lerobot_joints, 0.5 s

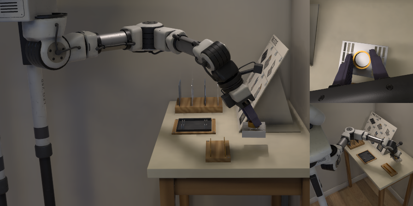R joints -52 92 94 105 -61 -78 101, 837 40 85, 46 19 -87, 37 -93 0, 32. Torso joints 620. Base. Camera 893 -1410 495, -23 95 -24, 97 22 -5
{"j1.pos": -52.0, "j2.pos": 91.7, "j3.pos": 94.4, "j4.pos": 104.8, "j5.pos": -61.3, "j6.pos": -78.4, "j7.pos": 101.1, "grip.pos": 29, "t1.pos": 620.0, "forward.pos": 0.0, "left.pos": 0.0, "turn_left.pos": 0.0}

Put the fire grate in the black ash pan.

{"j1.pos": -71.4, "j2.pos": 94.1, "j3.pos": 94.0, "j4.pos": 120.3, "j5.pos": -62.5, "j6.pos": -76.9, "j7.pos": 102.6, "grip.pos": 20, "t1.pos": 612.7, "forward.pos": 0.0, "left.pos": -0.3, "turn_left.pos": 0.0}
